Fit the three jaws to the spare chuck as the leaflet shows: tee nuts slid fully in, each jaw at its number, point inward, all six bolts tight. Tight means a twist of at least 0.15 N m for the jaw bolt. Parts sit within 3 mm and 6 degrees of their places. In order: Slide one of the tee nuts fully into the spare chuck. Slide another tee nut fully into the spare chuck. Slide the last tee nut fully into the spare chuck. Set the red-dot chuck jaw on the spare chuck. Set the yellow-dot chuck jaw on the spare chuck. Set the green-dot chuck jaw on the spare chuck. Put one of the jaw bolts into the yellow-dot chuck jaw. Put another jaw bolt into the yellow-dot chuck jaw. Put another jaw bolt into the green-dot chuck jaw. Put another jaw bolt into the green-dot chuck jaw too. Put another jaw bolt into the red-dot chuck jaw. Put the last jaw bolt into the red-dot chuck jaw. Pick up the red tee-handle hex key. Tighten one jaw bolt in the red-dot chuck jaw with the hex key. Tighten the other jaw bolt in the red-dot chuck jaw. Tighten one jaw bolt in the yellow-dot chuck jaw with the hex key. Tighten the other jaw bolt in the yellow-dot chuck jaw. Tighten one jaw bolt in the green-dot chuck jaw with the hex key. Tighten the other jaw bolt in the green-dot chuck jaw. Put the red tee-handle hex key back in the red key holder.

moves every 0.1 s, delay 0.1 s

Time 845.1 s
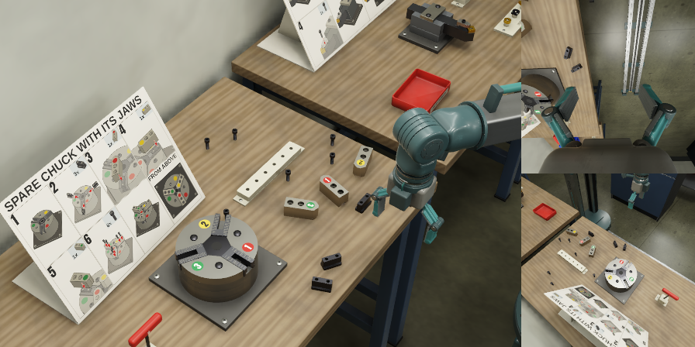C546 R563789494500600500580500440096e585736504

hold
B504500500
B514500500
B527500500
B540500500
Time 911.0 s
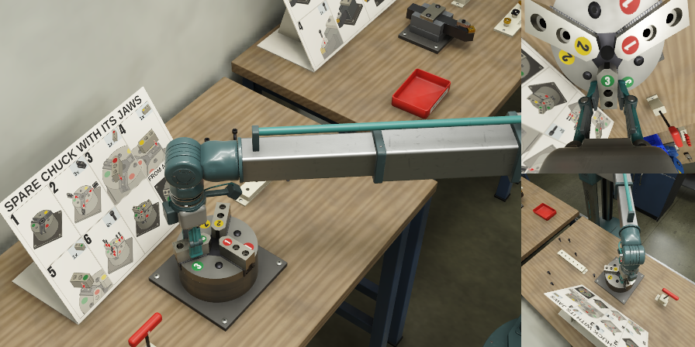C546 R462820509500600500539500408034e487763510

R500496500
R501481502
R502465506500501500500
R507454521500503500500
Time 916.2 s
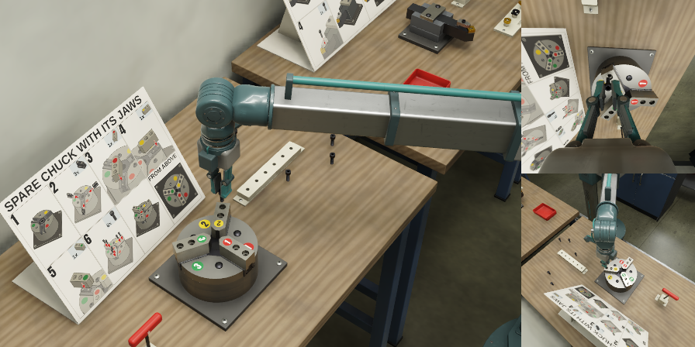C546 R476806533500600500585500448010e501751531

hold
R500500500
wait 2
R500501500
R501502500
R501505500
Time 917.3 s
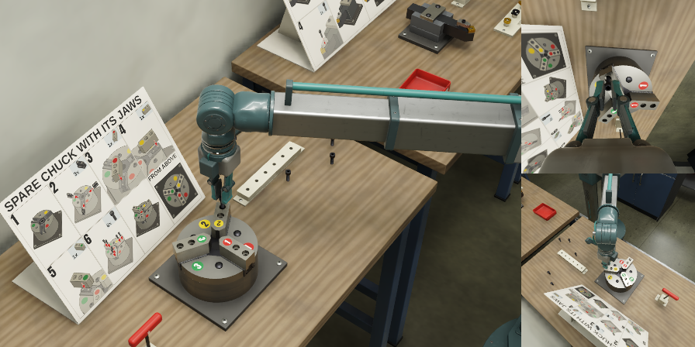C546 R477809532500600500586500448010e501753531

R500507500
R500507500
R500507500
R499508500
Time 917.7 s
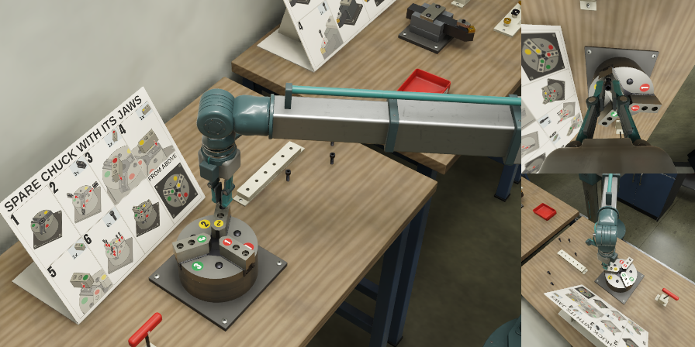C546 R477811532500600500586500448010e501755531

R499508500
R499508500
R500507500
R500505500500500500510
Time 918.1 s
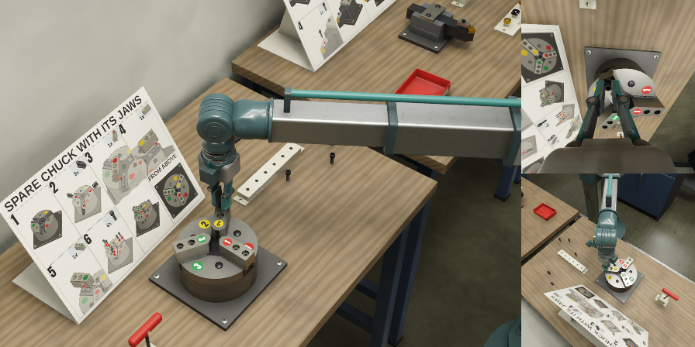C546 R476814532500600500586500448010e501758531

hold
R500501500
hold
hold
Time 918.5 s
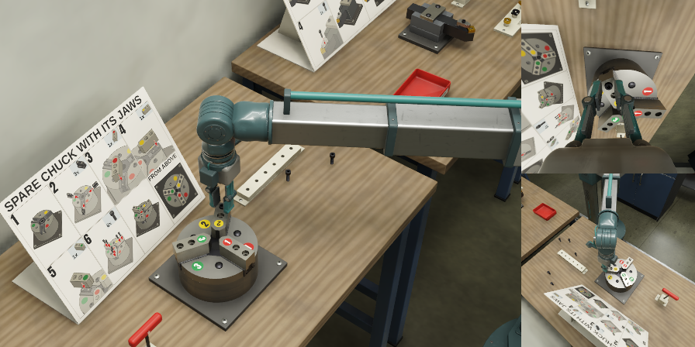C546 R476815532500600500586500448020e501758531

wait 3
R509498513500495500507
R519497527500489500500
R532501544500477500500
R540508554499465500500
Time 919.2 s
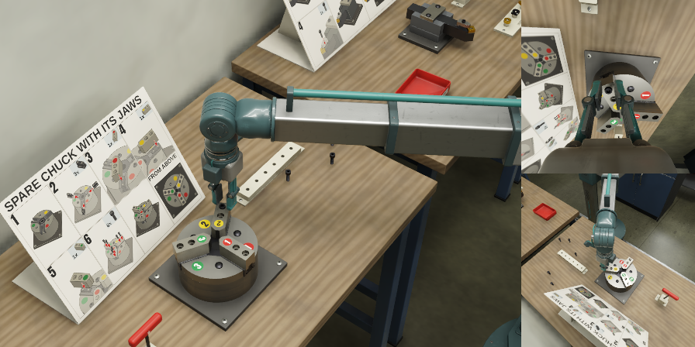C546 R480814538500600500589500455027e506758537

R544515560500457500500
R545517562500453500500
R545518563500452500500
R545519562500452500500
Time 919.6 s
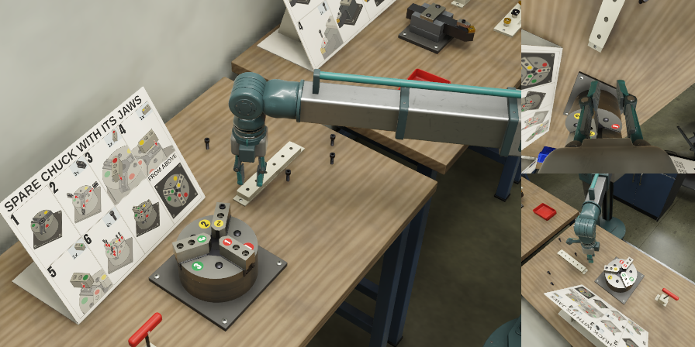C546 R495819558500600500600500502027e521762556

R542522558500454500500
R537523551500459500500
R527525537501469500500
R517525524501480500500
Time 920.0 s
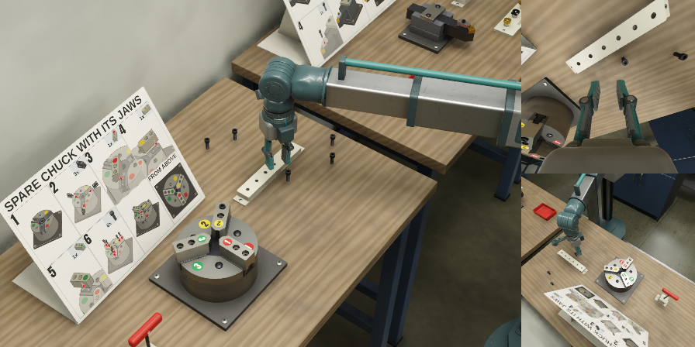C546 R509826577500600499586500551027e533769571

R509518512
hold
hold
R500501500
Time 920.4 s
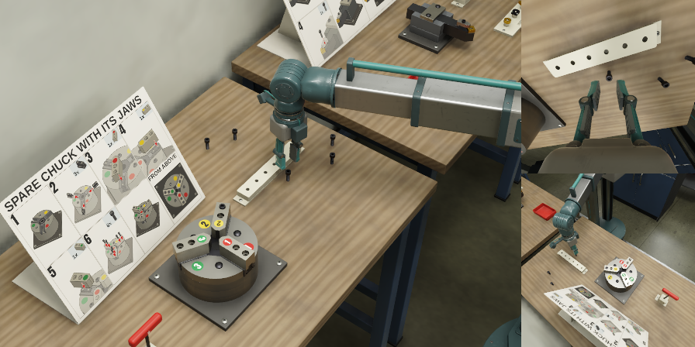C546 R512832581500600500579500562027e535773573

hold
hold
R500509500500493500500
R501517500500488500500
R501522500500487500500
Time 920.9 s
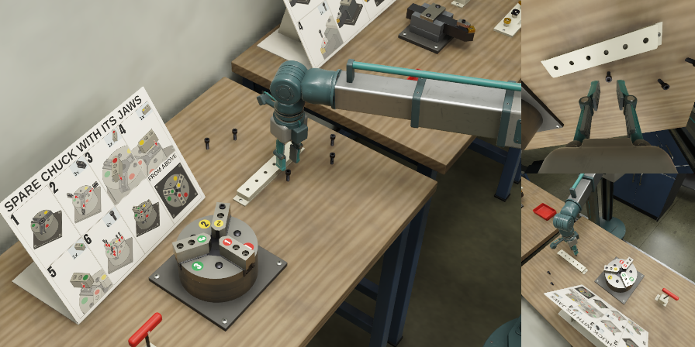C546 R512833581500600500576500565027e535774573

R501521500500490500500
R501514500
R500507500
hold
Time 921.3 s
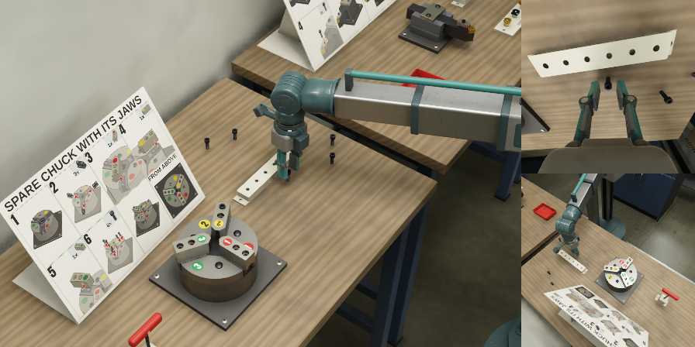C546 R512840581500600500569500573027e536780573

hold
R500500500500500500472
hold
hold
hold
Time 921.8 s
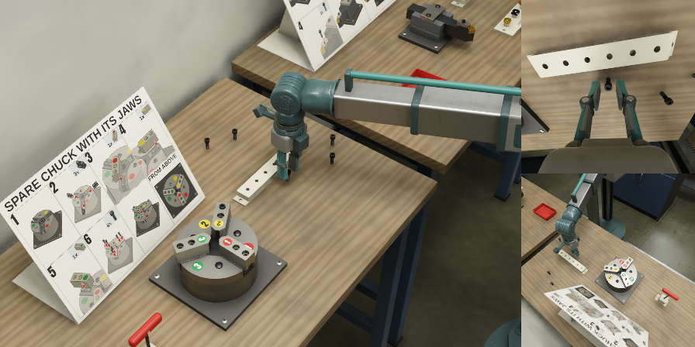C546 R512840581500600500569500573017e536780573

hold
hold
hold
hold
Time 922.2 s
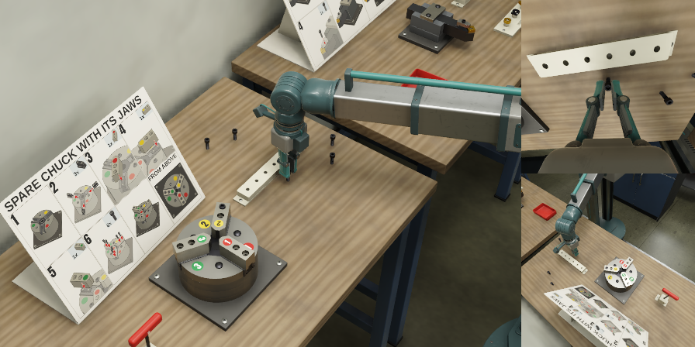C546 R512840581500600500569500573010e536780573

R496488494
R491475487500502500500
R482464473500513500500
R475461461500526500500
R469461452500535500500
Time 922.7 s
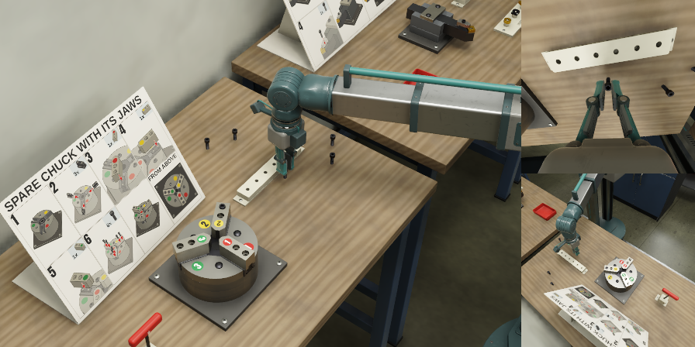C546 R508832576500600500574500567010e531771567

R466462448500538500500
R465462447500539500500
R465463447499540500500
R465462446499540500500
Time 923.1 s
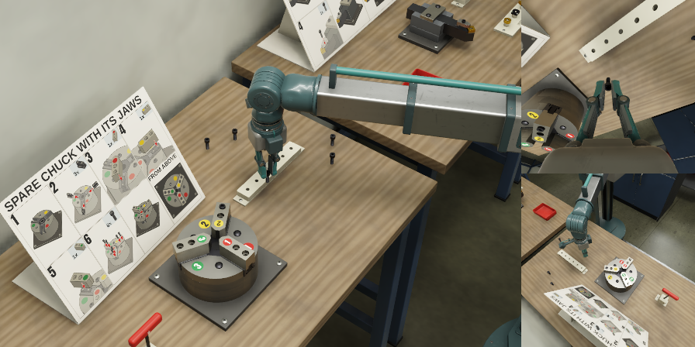C546 R497818558500600501596500529010e520760552

R465463446499540500500
R465464446500540500500
R465468447500539500500
R468478451500536500500
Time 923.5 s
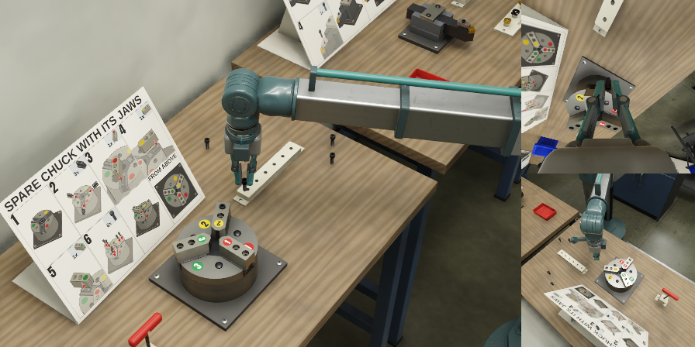C546 R485806540500600500598500482010e508749536

R472492458500531500500
R481507471500522500500
R490515485499513500500
R497514494
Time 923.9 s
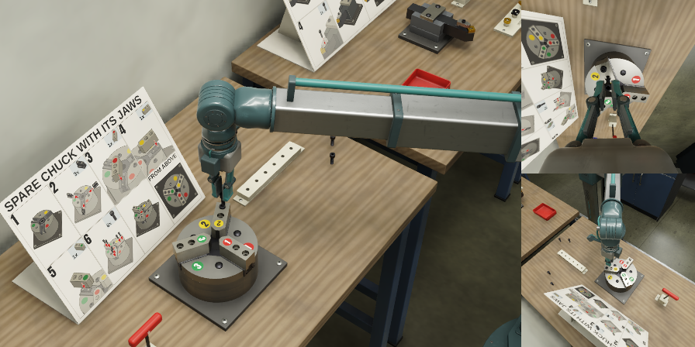C546 R476804527501600501587500451010e501749526

hold
hold
hold
R500500501
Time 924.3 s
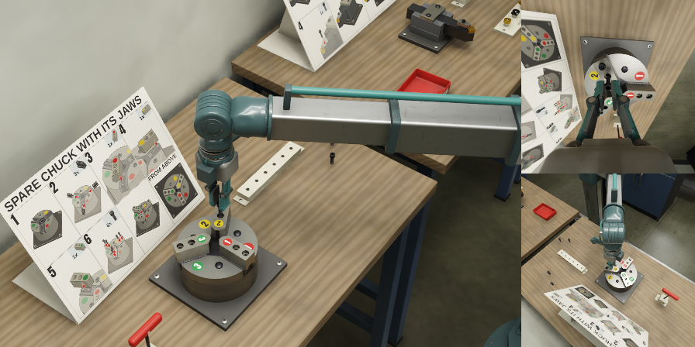C546 R476806526500600500585499448010e501751526

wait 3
R500502500
R500504500
R500506500
R500506500
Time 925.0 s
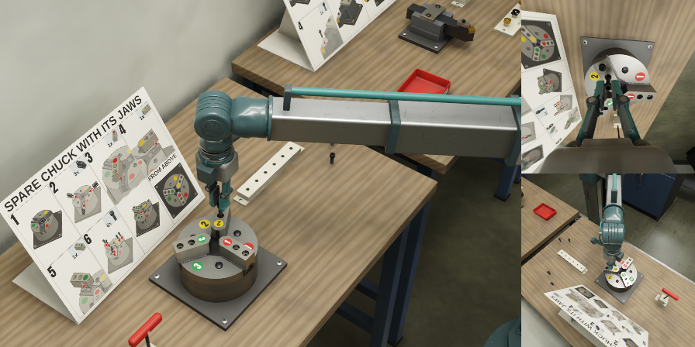C546 R476808526500600500586499448010e501752526

R500507500
R500507500
R500507500
R500507500
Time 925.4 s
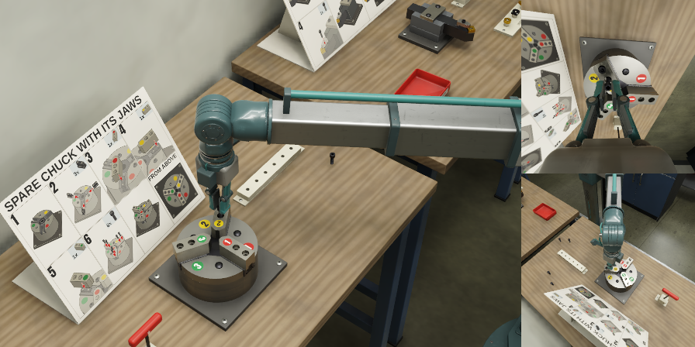C546 R476810526500600500586499448010e501754526

R500507500
R500508500
R500508500
R500508500
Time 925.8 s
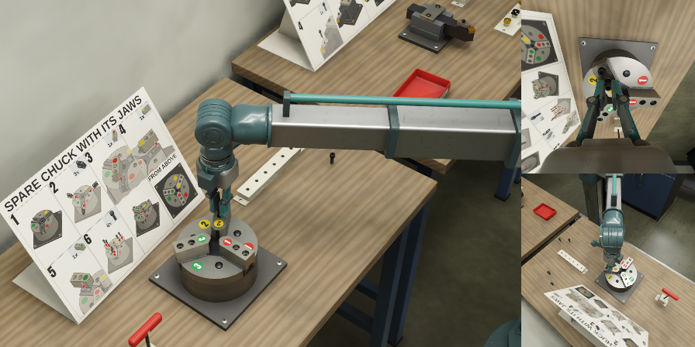C546 R476812526500600500586499448010e501756526

R499507500
R499506500501500500510
R500504500
hold
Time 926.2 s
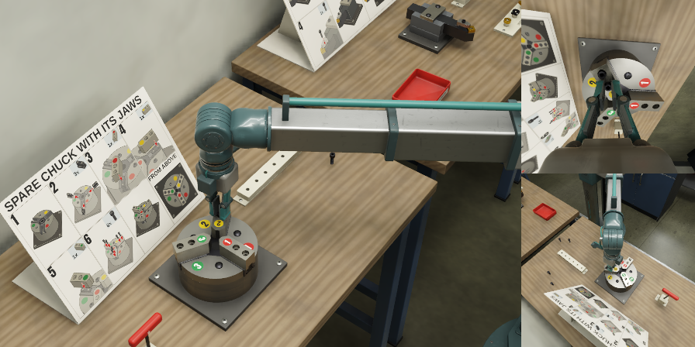C546 R476815526500600500586500448010e500758526

hold
hold
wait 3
R498487509500500500507
R496476521
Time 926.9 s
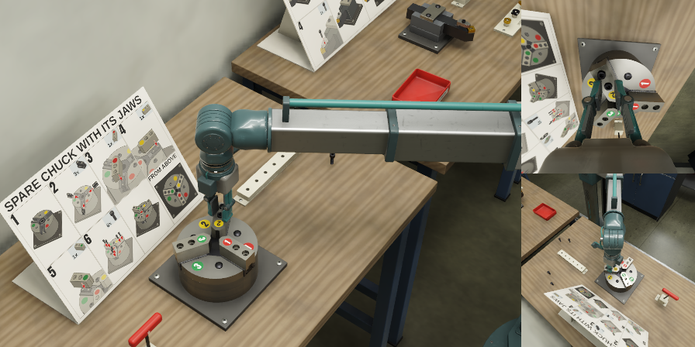C546 R476815526500600500586500448020e500758526

R493479542499501500500
R491493559499502500500
R488508572500503500500
R487515576
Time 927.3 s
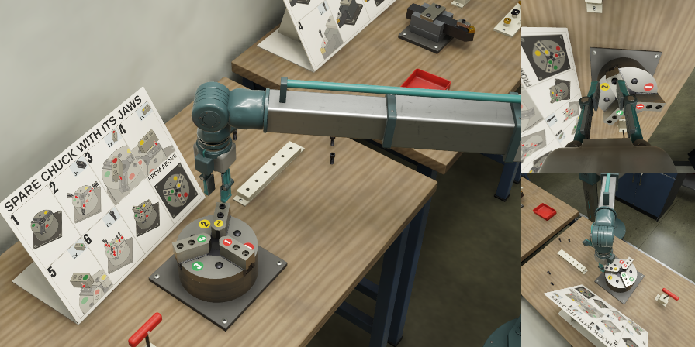C546 R473809541500600500585499447027e497754542

R488518576500503500500
R488519576
R488519577500503500500
R488519577
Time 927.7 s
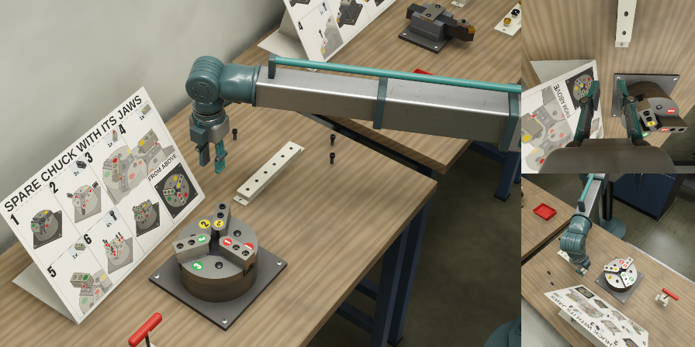C546 R469815567500600499583499444027e493759565

R488519577501503501500
R488521575501503501500
R489522570501503500500
R490524562
